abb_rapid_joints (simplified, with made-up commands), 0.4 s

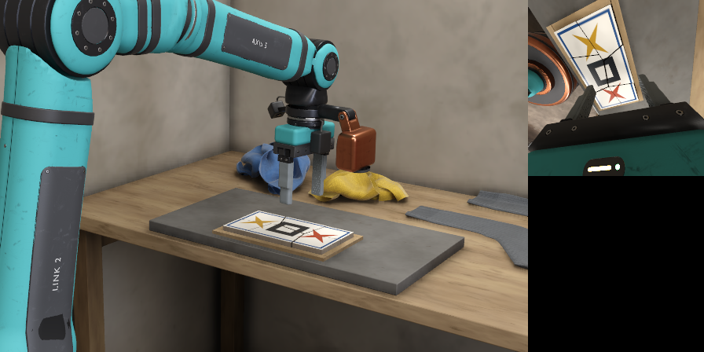R joints -5 5 101 0 76 95, 691 60 96, -3 0 -100, 100 0 -3, 77. Camera -461 -848 532, 73 63 -27, 66 -75 2
MoveAbsJ [-5.4,5.0,100.8,-0.1,75.9,95.3], v10, fine, tool0;
g_MoveTo 77.1;

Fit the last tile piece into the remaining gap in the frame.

MoveAbsJ [-3.6,2.5,97.3,0.0,80.1,93.5], v200, fine, tool0;
